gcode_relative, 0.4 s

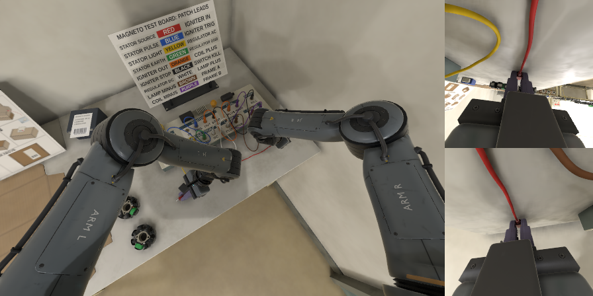R 571 -302 18, 30 -59 -74, 89 46 0, 11. L 337 141 18, -29 60 -74, -90 -44 0, 11. Base. Head -3 66. Camera 219 -3 737, 40 -2 -92, -5 -100 0

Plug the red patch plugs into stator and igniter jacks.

T1 G91 G1 X-3.2 Y16.5 Z39.0 A5.9 B-0.7 C-3.4 S0.0
T2 G91 G1 X8.2 Y-4.0 Z38.7 A-3.6 B-4.4 C3.0 S0.1
